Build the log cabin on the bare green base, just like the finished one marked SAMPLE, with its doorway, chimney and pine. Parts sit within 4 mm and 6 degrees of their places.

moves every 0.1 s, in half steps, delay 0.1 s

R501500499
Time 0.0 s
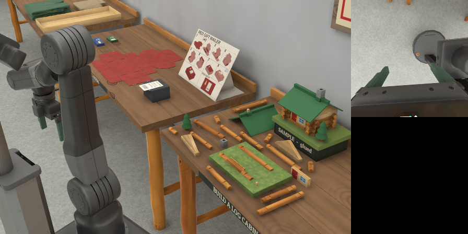C530 R390694558500600500571500430110e434593489

R497498506
R489496517
R474496536
R457494556
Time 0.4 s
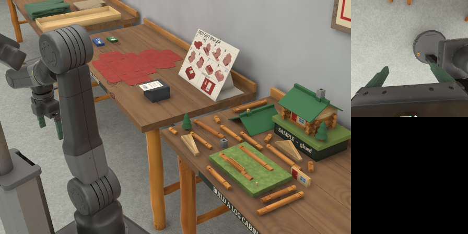C530 R388694560500600500571500430110e433593491

R440490576
R428486592
R422486600
R422486600
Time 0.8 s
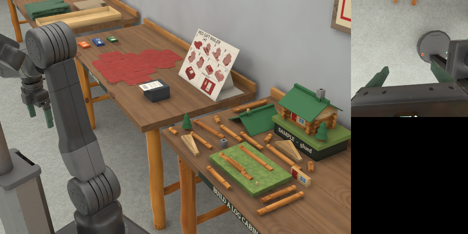C530 R373691578500600500571499430110e420595504

R428488592
R438490579
R454494559
R472496537
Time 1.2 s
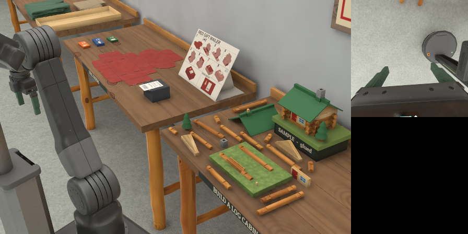C530 R359689596501600499571499430110e405602521

R488496519
R497498506
hold
hold
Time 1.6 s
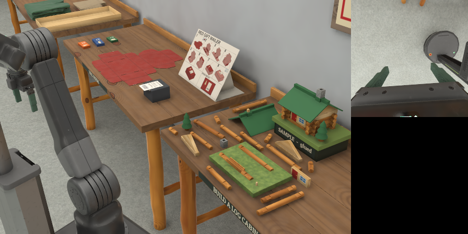C530 R355689601500600500571500430110e402605525

hold
hold
hold
R504498499
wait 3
B502502499
B508506495
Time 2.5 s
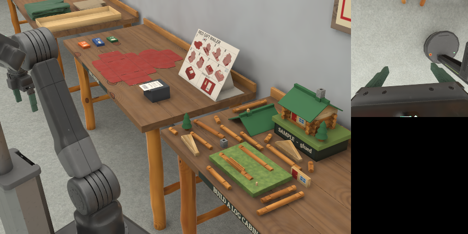C530 R355689601500600500571500430110e402604525

R503500500 B516512491
B525517487
B532522482
B539527478
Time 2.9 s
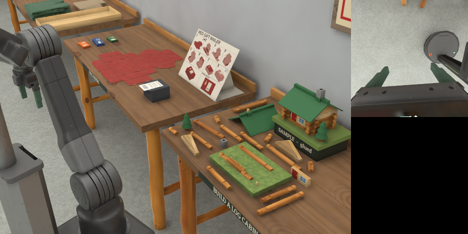C530 R360689610500600500569500428110e404605534

B544531476
B549534474
B552536471
B554538469
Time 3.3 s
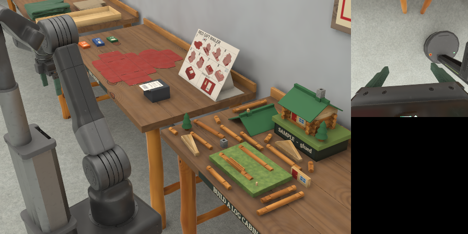C530 R374689638500600500564500423110e413605558

B555538469
B555538470
B553537471
B550534472
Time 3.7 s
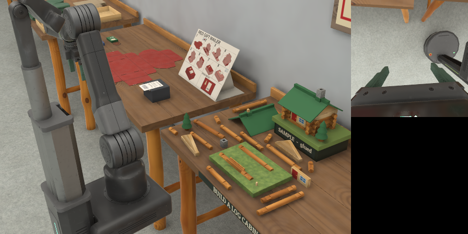C530 R392689667500600500557500418110e426604587

B546531474
B540528478
B534525481
B527520485
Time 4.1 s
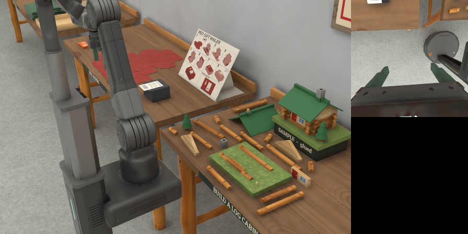C530 R415689697500600500550500413110e440604611

R499498497 B520514489
B512508493
hold
hold
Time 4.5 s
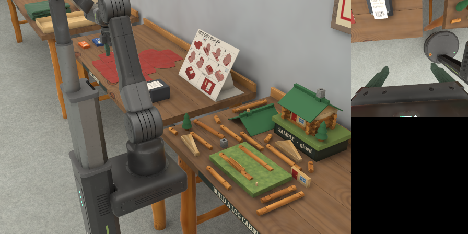C530 R425689709500600500546500411110e446604622

R507502490500504500460 B500500500
R524510483500510500460
R546518469500518500460
R563526453500526500500
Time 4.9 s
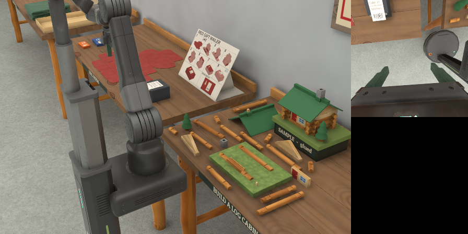C530 R426690707500600500544500410110e448604621

R580534437500536500460
R593542430500542500464
R599546426500542500500
R600548425500542500500
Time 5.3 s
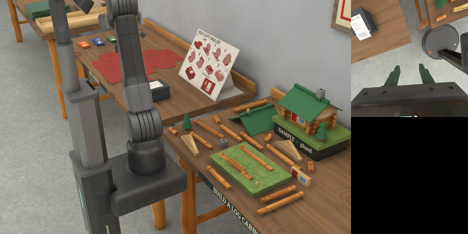C530 R444698694500600500519500402042e455599612

R600548425501544498500
R599546426501544498500
R599546426498542499500
R600548425498542499500
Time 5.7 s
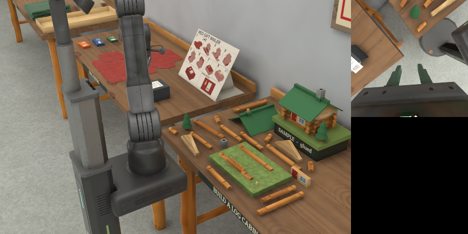C530 R466709678500600500485500401042e462596603

R602548425501544498500
R602546425501544498500
R599546426498542499500
R599544426498542499500
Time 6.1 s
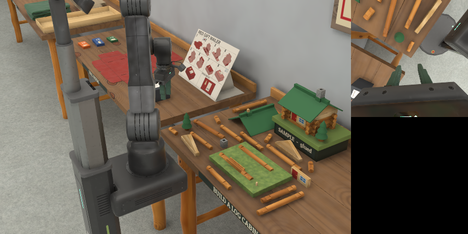C530 R488719662499600500454500411042e468595600

R601540427499542497500
R598534428499542497500
R586526435501538498500
R571520446501530498500
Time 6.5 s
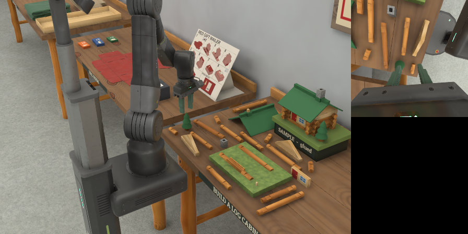C530 R509728646499600500428499431042e476596602

R551514465499520497500
R532508480499512497500
R515502492
R504500497498502499500
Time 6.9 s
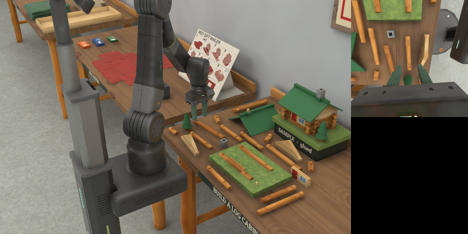C530 R521732637500600501417500445042e482597603

hold
hold
hold
hold
hold
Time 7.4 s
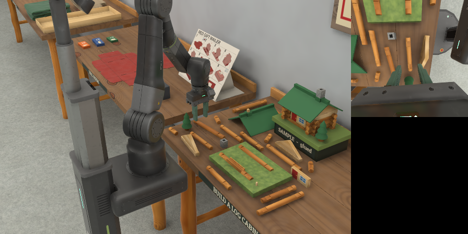C530 R521732637500600500416500445042e482597603

hold
R498500499
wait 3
R500516500500502500500
R503536499
R503560499500502500500
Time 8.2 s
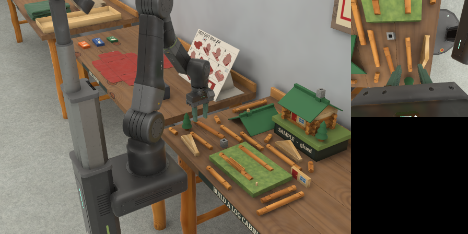C530 R521735637500600500416500446042e483597604

R500580500
R498586499
R500578500
R499564497
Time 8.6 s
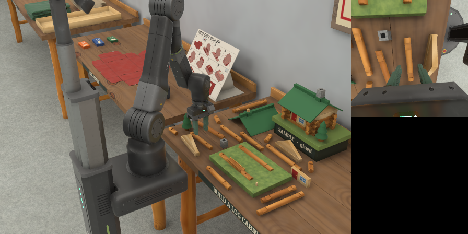C530 R522752637500600499416500446042e492605620

R499548497
R499532497
R499518497
R499508497
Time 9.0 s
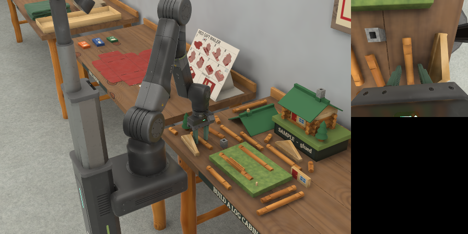C530 R522762637500600500416500446042e499613631

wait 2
R500498500
R500498500500500500460
R498498499500500500460
R499500497500500500460
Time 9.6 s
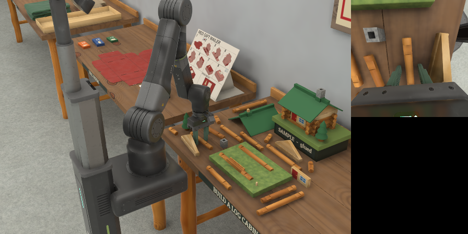C530 R522762637500600500416500447042e500614632

hold
hold
R500498500503500499475
hold
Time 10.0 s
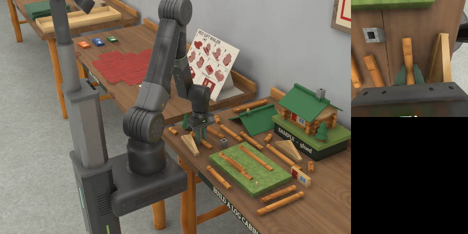C530 R522762637500600500416500446019e500614633

R499498497500500500500
R499496497
R501484498500498500500
R505468494500494500500
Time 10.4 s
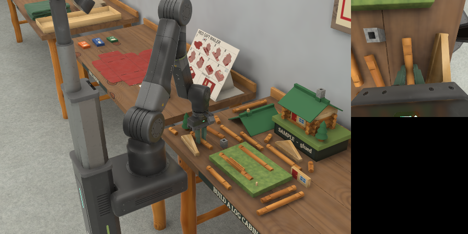C530 R522762637500600500416500446019e500614632

R517450479500476500500
R530440466500456500500
R548456448500434500500
R561480436498416499500
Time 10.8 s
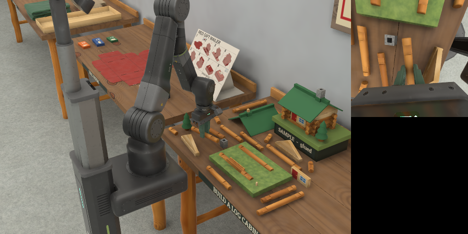C530 R527751632500600501431501427019e497606620

R568494431498408499500
R570498427498404499500
R571500428498404499500
R568500431498408499500
